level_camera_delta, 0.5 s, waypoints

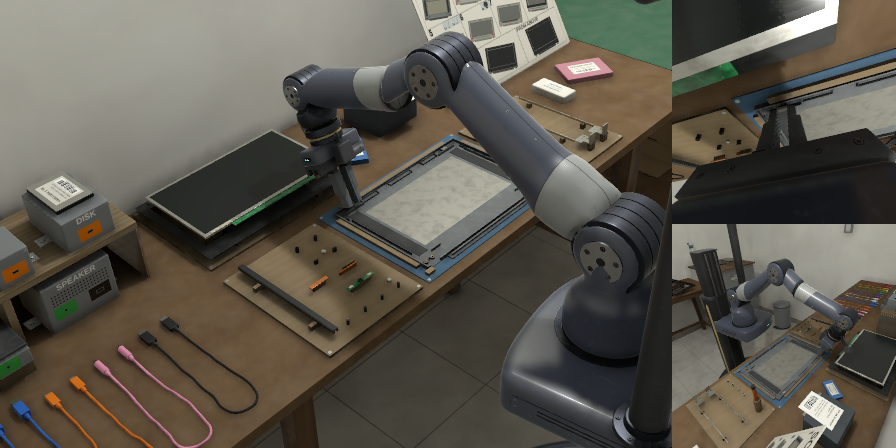R -42 985 1372, 30 91 -30, 72 0 70, 13. Camera 1816, -4 60 80, 100 7 0

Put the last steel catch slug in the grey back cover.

R500507500500501500497
